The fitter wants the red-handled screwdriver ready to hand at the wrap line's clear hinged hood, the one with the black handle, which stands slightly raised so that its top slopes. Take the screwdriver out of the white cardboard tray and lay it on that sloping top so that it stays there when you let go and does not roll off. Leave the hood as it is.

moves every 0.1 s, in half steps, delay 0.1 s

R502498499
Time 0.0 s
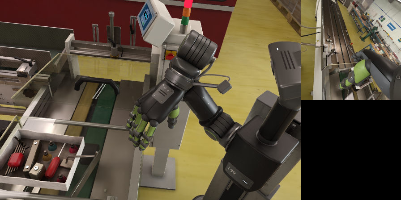C542 R514607339500600500425500434084t516498613i525600610m507602614r489602610l471598591e538617411

Ri499500500m500499500
Ri497500500m499483499r499492502l500498501
R502500499i495500500m499459487r498467499l501481506
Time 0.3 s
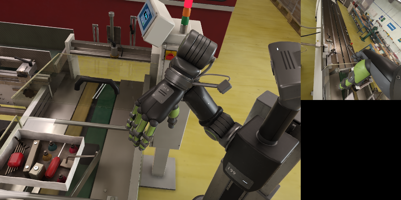C542 R514607339500600500425500434084t516498613i525600610m507601614r489602610l471597591e538617410

Ri494500499m500452466r499447480l502457498
Ri495500499m500468462r500455457l503450477
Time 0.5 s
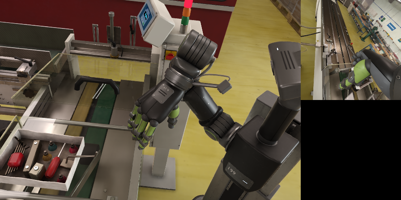C542 R514607339500600500425500433072t516498613i521600610m506573609r487580612l471587595e538617410

Rm501487470r501477456l503466463
Rm501497486r501497472l501488469
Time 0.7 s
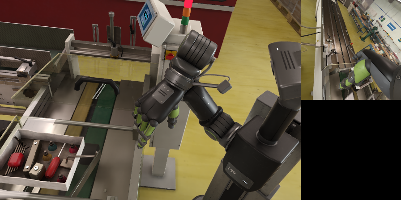C542 R514607339500600500425500433061t516498613i518600609m506552580r487546582l473548582e538617411

Rm500499494r500501490
Rr500500497
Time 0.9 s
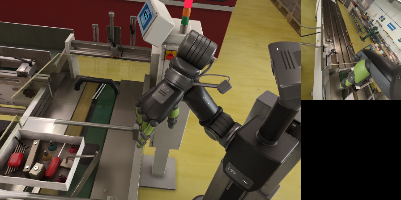C542 R514607339500600500425500433061t516498613i517600609m506550572r488546565l474544560e538617411

R502494499m500500499l500500498
R502480499r500500499e500482500
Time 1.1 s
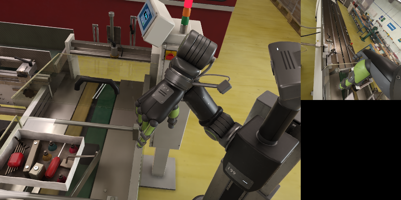C542 R514607339500600500425500433061t516498613i517600609m506550571r488546564l474544559e538617411

R502462499e500464500
R504450499e501452498
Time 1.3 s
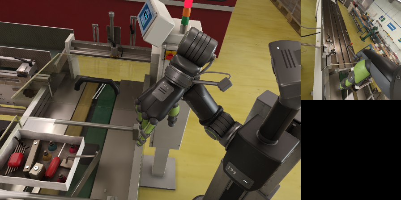C542 R514604339500600500425500433061t516498613i517600609m506550571r488546564l474544558e538616410

R504448499e503452497
R502454499e500456500
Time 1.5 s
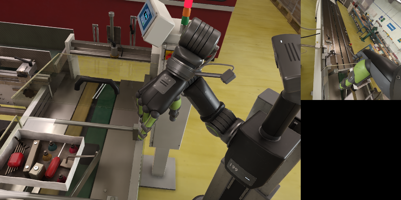C542 R514599339500600500425500433061t516498613i517600609m506550571r488546564l474544558e538611410

R502468499e496464507
hold
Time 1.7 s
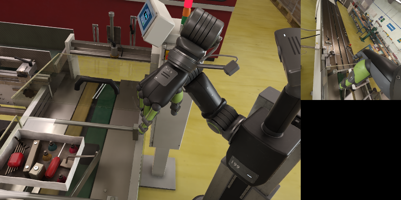C542 R514594339500600500425500433061t516498613i517600609m506550571r488546564l474544558e538604410

hold
hold
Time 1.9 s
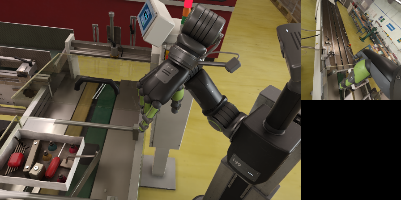C542 R514594339500600500425500433061t516498613i517600609m506550571r488546564l474544558e538604411

hold
R503498497
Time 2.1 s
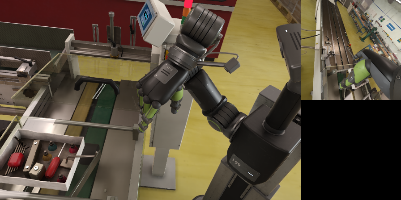C542 R514594339500600500425500434061t516498613i517600609m506550571r488546564l474544558e538604411

Rt500501500i499499501
R490506499500504500500t500507500i499494502
R470516502498508499500t500512500i499490503
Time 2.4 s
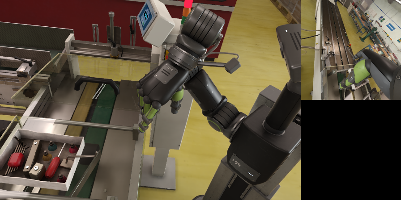C542 R514594339500600500425500433061t516498613i517600609m506550571r488546564l474544558e538604410

R445530506498516499500t500511500
R425542509496526499500t500511500i500492502
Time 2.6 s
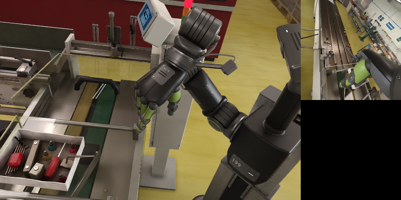C542 R511595339500600499424500435052t516504614i516595610m506550571r488546564l474544558e537605411

R416548511494534498500t500511500i500490502
R418548511494536498500t500510500i501489502
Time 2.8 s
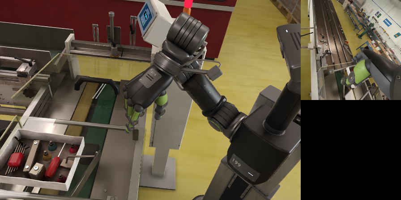C542 R503599340501600498418499442044t516510614i516590612m506550571r488546564l474544558e536607412

R423544509494536498500t500509500i501489501
R428540508494538498500t500507500i500496501
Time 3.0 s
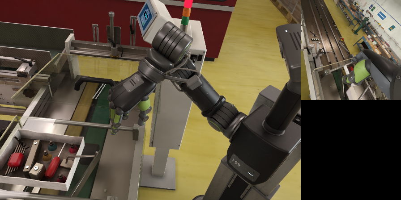C542 R494605342501600496412499453034t516517614i517584613m506550571r488546564l474544558e534609414

R431540509494538498500t500499500i500498500
R433538509494538498500t501507498i501489499m500500499r500500499l501500499
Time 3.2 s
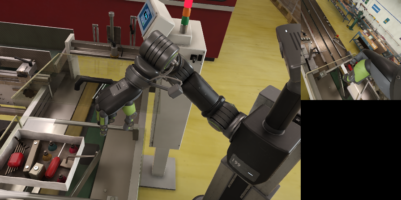C542 R487609342502600494406499465026t516521614i517577613m506550571r488546564l474544558e533611413

R433540509494538498500t500502500i500498500m500500499r501500500l501500500
R435538510494538500500t500509498i500496500r500500499
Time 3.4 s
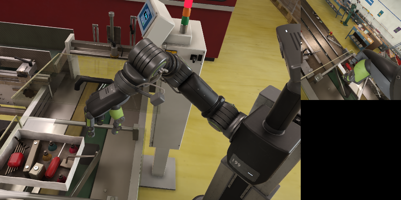C542 R479613343502600491402500479025t516522613i518576613m506550571r488546564l474544558e531612413

R435542510494538500500t499498500i499504500m500500501r500500501
R433544509494538498500t500499500i500503500m500500501
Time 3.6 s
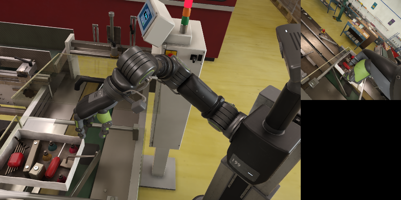C542 R472618344501599489400500492020t516525613i518573613m506550570r488546563l475544558e530613411

R430550508496538499500i500503500
R425554509496538499500
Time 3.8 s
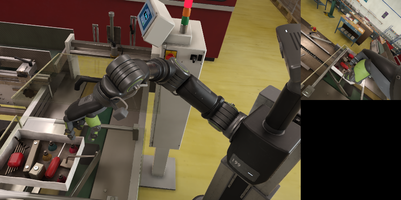C542 R465622346500599487400501506021t516525613i518574613m506550571r488546564l475544558e529614409

R421562510494536500500
R421570510494532500500
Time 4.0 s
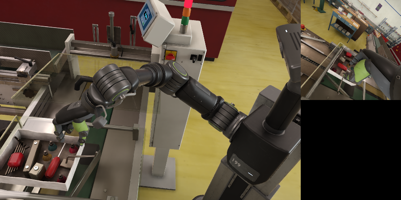C542 R457628347499599486402502519022t516525613i518576613m506550571r488546564l475544558e528615405

R427576510496522499500
R438576508498510499500
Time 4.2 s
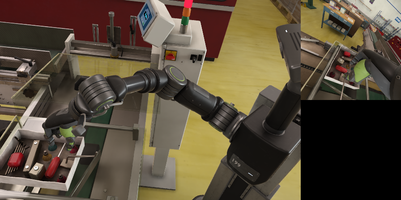C542 R448635348497599483405503531023t516524613i518576613m506550571r488546564l475544558e526617401

R457570505
R479556503
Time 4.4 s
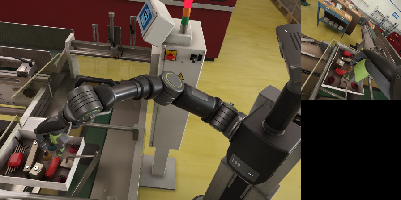C542 R441644348497598483407504535023t516524613i518576613m506550571r488546564l475544558e524621398

R495532503499500502500
R502510501
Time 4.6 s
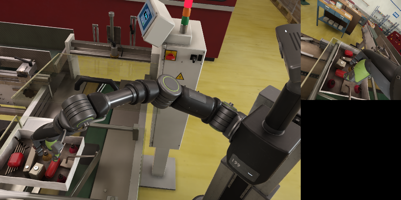C542 R438651349497598483407503535023t516524613i518576613m506550571r488546564l475544558e523624399

hold
hold
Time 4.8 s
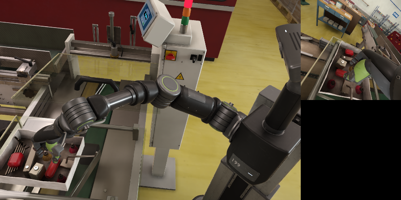C542 R438652349497598483407503535023t516524613i518576613m506550571r488546564l475544558e523624399

hold
hold
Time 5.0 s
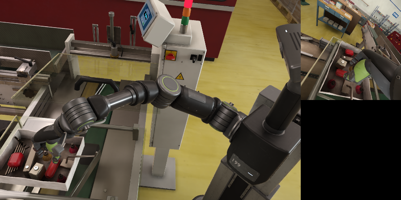C542 R438652349497598483407503535023t516524613i518576613m506550571r488546564l475544558e523624399

R506496502
R506494500
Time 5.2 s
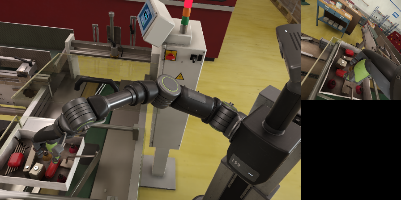C542 R438652349497598483407503535023t516524613i518576613m506550571r488546564l475544558e523624399

hold
hold
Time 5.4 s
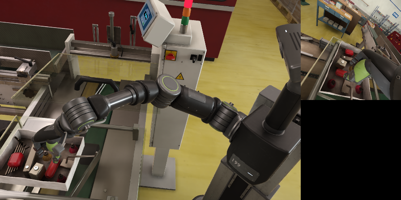C542 R438651349497598483407503535023t516524613i518576613m506550571r488546564l475544558e523624399

hold
R503514503
R505530505
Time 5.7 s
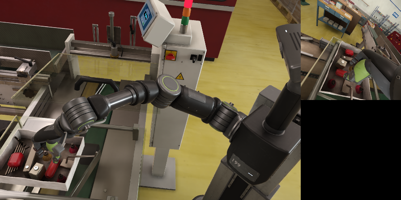C542 R438651349497598483407503535023t516524613i518576613m506550571r488546564l475544558e523623399

R504544507
R503546505
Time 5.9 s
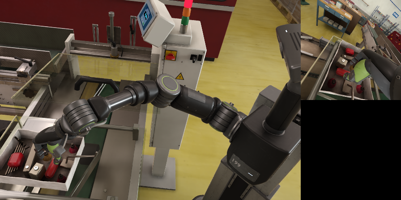C542 R438654349497598483407503535023t516524613i518576613m506550571r488546564l475544558e522624401

R503542503
R502532499
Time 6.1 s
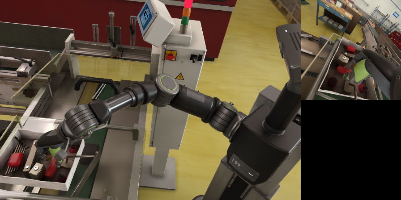C542 R438659350497598483407503535023t516524613i518576613m506550571r488546564l475544558e522626403

R504524499
R504520501
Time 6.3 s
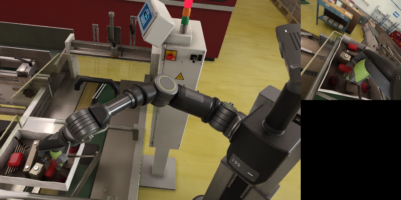C542 R438663350497598483407503535023t516524613i518576613m506550571r488546564l475544558e522627404

R504512501
hold
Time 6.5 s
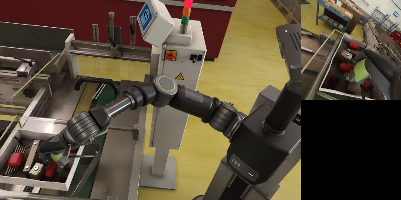C542 R438666350497598483406503535023t516524613i518576613m506550571r488546564l475544558e521628404

hold
hold
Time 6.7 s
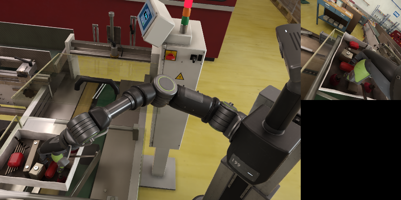C542 R438666350497598483407503535023t516524613i518576613m506550571r488546564l475544558e521628404

Rt500504500i500499500
hold
Rt500504500
Rt500503500i500499500
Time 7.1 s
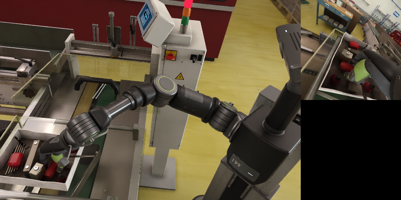C542 R438666350497598483407503535020t516527613i518575613m506550571r488546564l475544558e521628404

Rt500503500
Ri500499500
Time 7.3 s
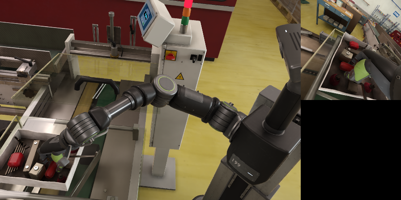C542 R438666350497598483407503535017t516529613i518575613m506550571r488546564l475544558e521628404

Rt500503500i500498500
Rt500503500i500498500
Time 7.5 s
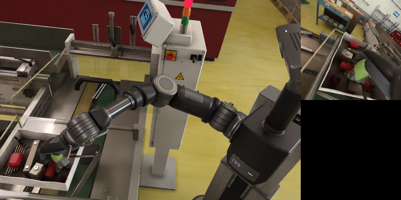C542 R438666350497598483407503535016t517530613i518574613m506550571r488546564l475544558e521628404

Rt500503500i500498500
Rt500503500i500498500
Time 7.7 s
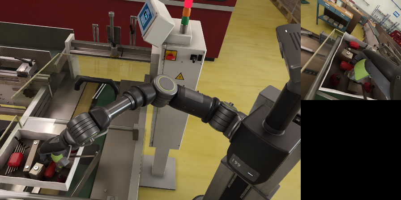C542 R438666350497598483407503535014t517532613i518573613m506550571r488546564l475544558e521628404

Rt500499500i500498500
Ri500497500
Rt501511497i501491499m500500499r500500499l500500499
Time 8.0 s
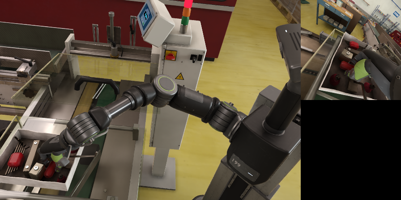C542 R438666350497598483407503535013t517532613i518572613m506550571r488546564l475544558e521628404

Rt502523491i503480496m500499497r500500497l500500498
Rt504532485i505471491
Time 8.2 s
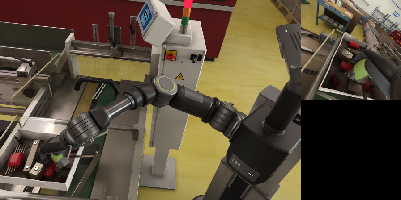C542 R438666350497598483407503535012t517532613i518571613m506550571r488546564l475544558e521628404

Rm500500497l500500498
R502490499t505530486i505470490m500500497r500500498l500500498
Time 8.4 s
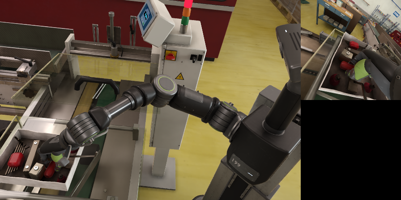C542 R438666350497598483407503535009t515535612i518570613m506549568r488546562l475544556e521628404

R502478501r500500498
R502460499t507530485m500500497r500500498l500500498
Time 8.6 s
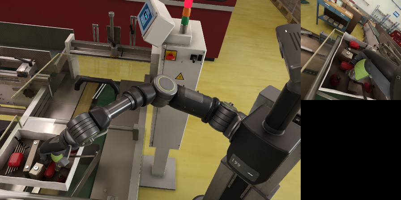C542 R438666350497598483407503535009t515535612i518570613m506550567r488546561l474544555e521628404

R504444499
R504436499m500500498r500500498l500500498
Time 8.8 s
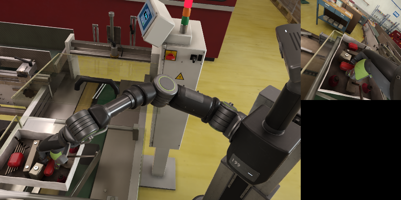C542 R438663350497598483407503535009t514535612i520570613m506550566r488546560l474544554e522627404

R504438499m500500498r500500498
R504454499
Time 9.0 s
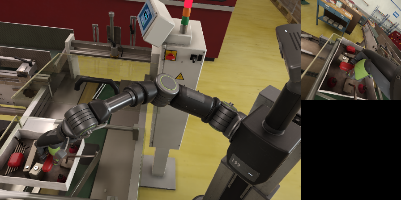C542 R438655350497598483407503535009t515535612i520570613m506550564r488546558l474544553e523624401

Rt508530485m500500498r500500498l500501499
R502492501
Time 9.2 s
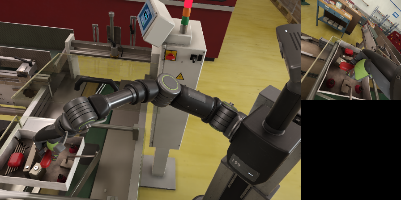C542 R438651350497598483407503535009t515535612i520570613m506550563r488546558l474544552e523623400

hold
hold
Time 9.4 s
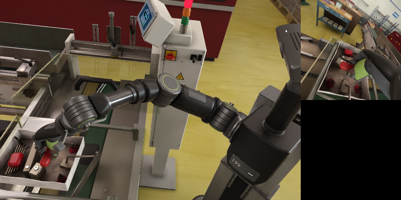C542 R438651350497598483407503535009t516535613i520570613m506550562r488546557l474545552e523623400

R504480507
R505460520
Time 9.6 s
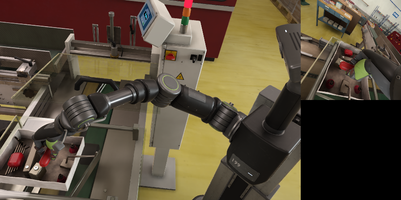C542 R438651350497598483407503535009t516535613i520570613m506550562r488546556l474545552e523623400

R506436533
R506424547
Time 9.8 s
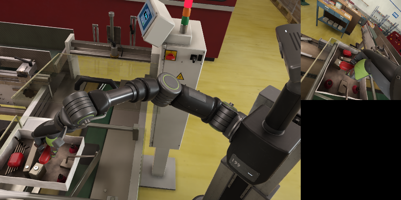C542 R438646353497598483407503535009t516535613i520570613m506550562r488546556l474545552e524621400

R506422564499502502500t508530485m500501499r500501499l500501499
R505432582498502501500
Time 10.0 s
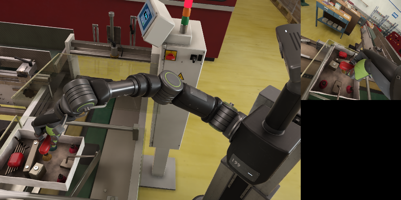C542 R438640356497598483407503535009t516535613i520570613m506550562r488546556l474545552e525620401

R507450599496502501500
R506470609494502500500
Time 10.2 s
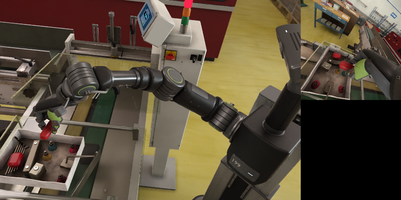C542 R438633364496598482407503536009t517535613i520570613m506551561r488547556l474546551e526618404

R507488616493502502500
R507496616493502502500
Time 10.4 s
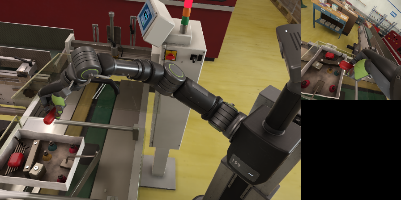C542 R439629375496598480407503537010t518534613i520569613m506551561r488547556l474546551e527619412

R508500612494504500500
R508500610496504501500
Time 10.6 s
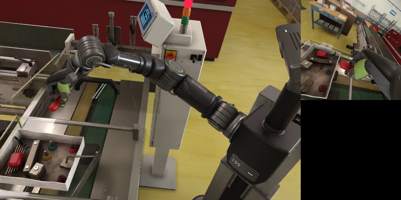C542 R439629388494597477407504537010t518534613i520569613m506551561r488547556l474546551e528621420

R506502609495504503500
R506502611493502502500
